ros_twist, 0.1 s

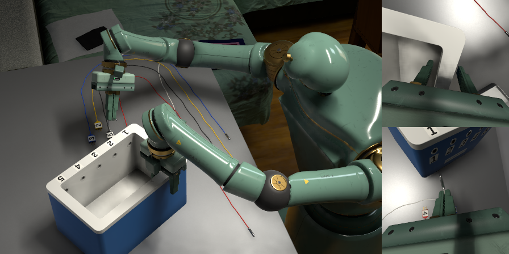R 671 -292 133, 32 50 -81, 94 -4 34, 1. L 632 -2 142, -1 0 -100, -39 92 0, 55. Camera 978 896 1302, -30 -64 -71, -91 42 0

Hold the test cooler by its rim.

right_twist: {linear: {x: 0.000, y: 0.000, z: 0.000}, angular: {x: -0.03, y: -0.03, z: 0.00}}
right_gripper: {position: 0.000}
left_twist: {linear: {x: 0.001, y: 0.003, z: 0.001}, angular: {x: 0.00, y: 0.00, z: 0.00}}
left_gripper: {position: 0.055}
